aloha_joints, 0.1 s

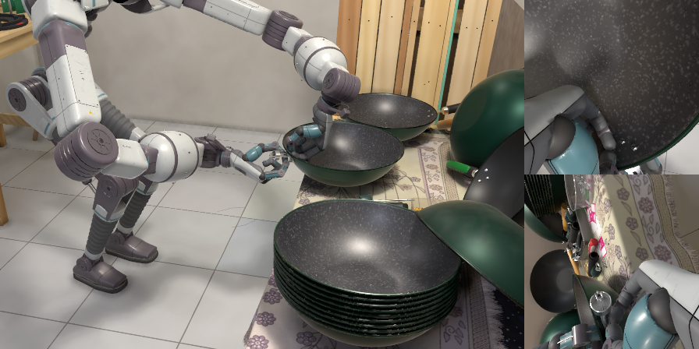R joints 79 37 -95 108 -49 -68 -116, 700 0 633, 74 57 36, 64 -41 -65, 0, tips 24 47 133, 27 68 135, 9 56 78. L joints 104 25 -80 75 95 -99 99, 704 3 637, -72 -51 -47, -16 -54 83, 0, tips 22 -47 133, 29 -68 136, 9 -55 89. Torso joints 265. Base. Camera 1251 -1411 1347, -36 81 -46, 91 42 2
[1.810, 0.430, -1.397, 1.305, 1.651, -1.730, 1.732, 0.00, 0.022, -0.047, 0.133, 0.029, -0.068, 0.136, 0.009, -0.055, 0.089, 1.380, 0.641, -1.663, 1.891, -0.858, -1.193, -2.025, 0.00, 0.024, 0.047, 0.133, 0.027, 0.068, 0.135, 0.009, 0.056, 0.078, 0.265, 0.000, 0.000, 0.000]

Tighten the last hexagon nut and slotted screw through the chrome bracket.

[1.809, 0.430, -1.397, 1.305, 1.651, -1.730, 1.733, 0.00, 0.020, -0.054, 0.131, 0.032, -0.061, 0.133, 0.009, -0.055, 0.088, 1.380, 0.641, -1.662, 1.891, -0.857, -1.194, -2.026, 0.00, 0.025, 0.052, 0.131, 0.028, 0.063, 0.133, 0.009, 0.056, 0.079, 0.265, 0.000, 0.000, 0.000]
